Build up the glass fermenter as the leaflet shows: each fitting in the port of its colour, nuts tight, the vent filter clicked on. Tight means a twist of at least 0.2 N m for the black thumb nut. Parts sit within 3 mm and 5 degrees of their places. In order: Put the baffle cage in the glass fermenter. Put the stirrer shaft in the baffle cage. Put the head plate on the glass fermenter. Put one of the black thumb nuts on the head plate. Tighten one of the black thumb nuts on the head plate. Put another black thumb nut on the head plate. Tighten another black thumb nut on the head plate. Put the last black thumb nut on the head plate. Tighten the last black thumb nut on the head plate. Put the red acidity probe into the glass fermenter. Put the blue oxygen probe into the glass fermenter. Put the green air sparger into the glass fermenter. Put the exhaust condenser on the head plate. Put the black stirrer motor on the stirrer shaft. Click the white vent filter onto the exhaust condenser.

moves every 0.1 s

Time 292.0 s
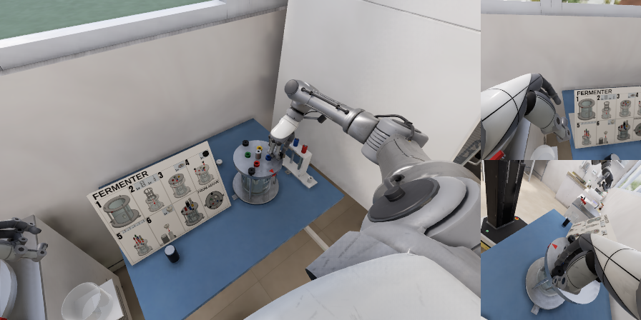C549 R540662401501600500417501445018t516533634i526568635m507568634r489544565e590593342 L391624300540582541571500430018t516473622i518425623m507453580r489457571e353557185 E466548

R501499498501555500500t501518494r500501497
R502499498501558500500t501518494r500501497
R501499498501557501500t501518494r500501497
R500499498501556501500t500516495i498491497m499493497e531506465
R500499497501555501500t500515496i498492498r500501498e516528460
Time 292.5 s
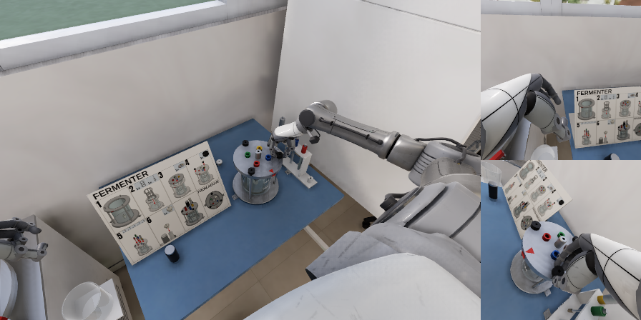C548 R540663401502600499408502540018t516534634i527568635m507568635r489546561e610595325 L391624300540582541571500430018t516473622i518425623m507453580r489457571e352557186 E466548

R499499497502556501500t500514496r500501499e499549458
R499499498502557501500t500515496m500493498
R499499498502558500500t500514496m500494498
R499499498501558499500t500513496
R499499499501558499500t500512497i498493498m500495498
